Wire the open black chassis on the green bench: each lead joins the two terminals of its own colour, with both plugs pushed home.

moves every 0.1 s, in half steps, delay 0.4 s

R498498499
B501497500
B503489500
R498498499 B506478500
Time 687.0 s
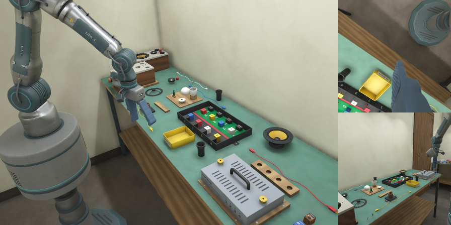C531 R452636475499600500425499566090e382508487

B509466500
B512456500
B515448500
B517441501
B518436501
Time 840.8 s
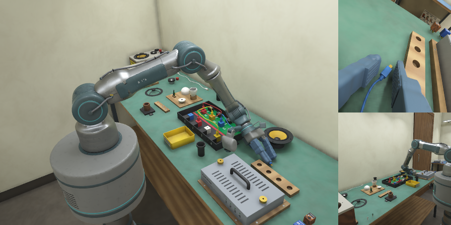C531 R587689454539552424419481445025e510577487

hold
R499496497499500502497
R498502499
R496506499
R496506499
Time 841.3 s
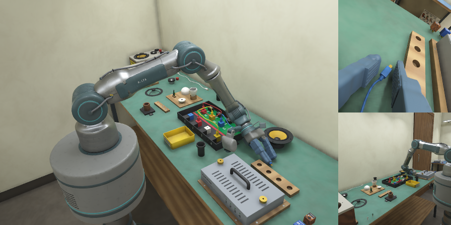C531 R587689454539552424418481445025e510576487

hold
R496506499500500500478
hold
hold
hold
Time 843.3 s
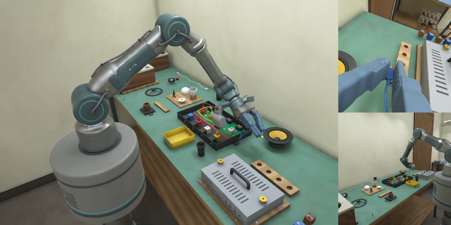C531 R578660467544555429414504450009e497550491

R465470548535532463500
R464472545535532465500
R463474547535534465500
R463476549537534466500
R465480549536534468500
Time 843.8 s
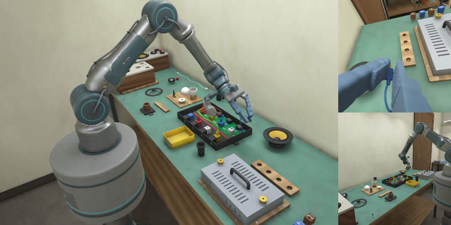C531 R569651479545561435413545482009e486538494

R465482548536534468500
R465484548535536470500
R463486549537536470500
R463488549537536470500
R463490549537538472500
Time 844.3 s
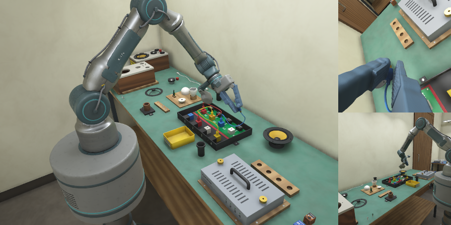C531 R561645492546566441432569525009e478531496

R463492549536540474500
R463494549536540474500
R463496549536540474500
R462500551535540476500
R462502553537542478500
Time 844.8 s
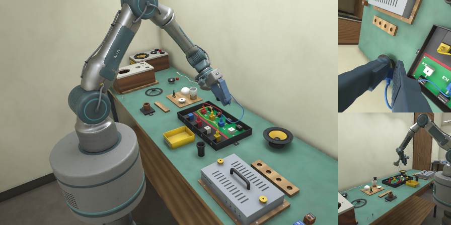C531 R552643504546573448466568565009e470526499

R462504553537542478500
R461506554537542478500
R459510554534544480500
R458512556533544482500
R458516556535546484500
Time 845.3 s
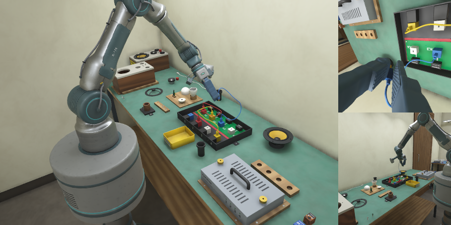C531 R542643518544578456508546589009e464524501

R456520557535546484500
R455528559532548485500
R454534563532548487500
R451546564529546489500
R451556566524538491500
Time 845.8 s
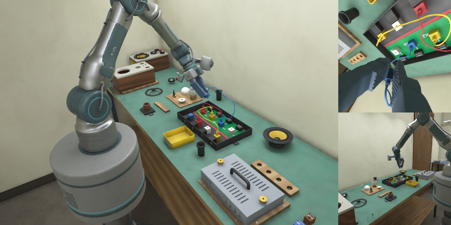C531 R532646532542583463549513586009e460524506

R451568564511520497500
R456574557501502503500
R467574544496492505500
R475566532496492505500
R484548518497494503500
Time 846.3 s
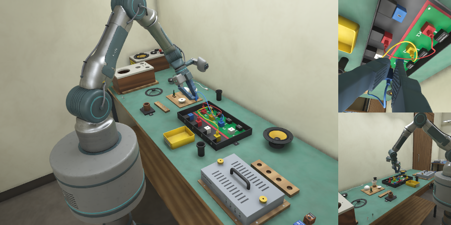C531 R520658549538587468578488561009e458530516

R491530510497496501500
R495514503499498502500
hold
hold
hold
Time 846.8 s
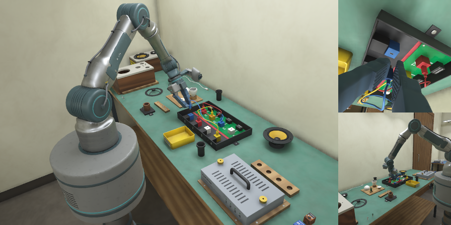C531 R513675558536587466576493565009e458543529

hold
hold
R501498496
hold
R501498496
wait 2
R501508498
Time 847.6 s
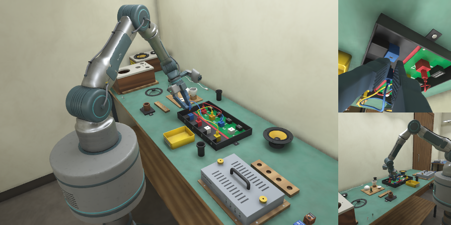C531 R513676558536587467576494565009e459544530

R501516496501500498500
R501520496
R499516496
R499514496
R499510497
R499508497501500498500
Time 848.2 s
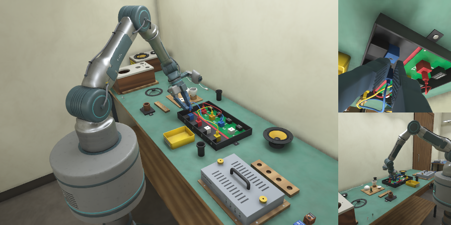C531 R513678558536587466576494565009e459545531

R499506497
hold
R499504497
hold
hold
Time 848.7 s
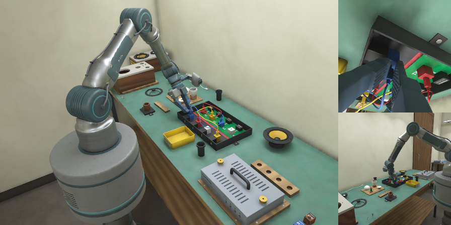C531 R513682558537587467576493565009e460548532

R501510496
R501516496
R500516494
hold
hold
hold
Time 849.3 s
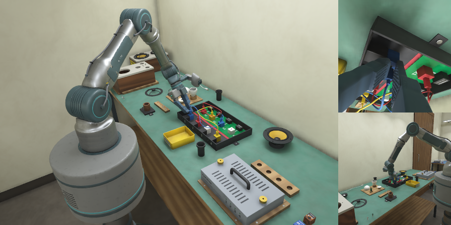C531 R513683558538586466576492565009e460548532

R499506496
R499498497502500501510
hold
R499496497
R499496497
R499496497502500501500
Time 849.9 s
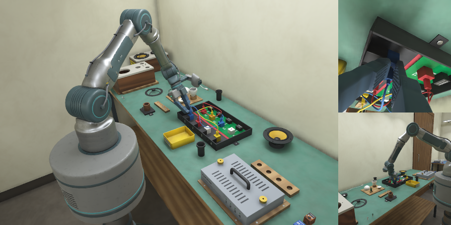C531 R513683558538586466576492565009e460549533

R503494499508504507500
R505490497515510513500
R506488494521514520500
R503492492524516523500
R503492491523516525500
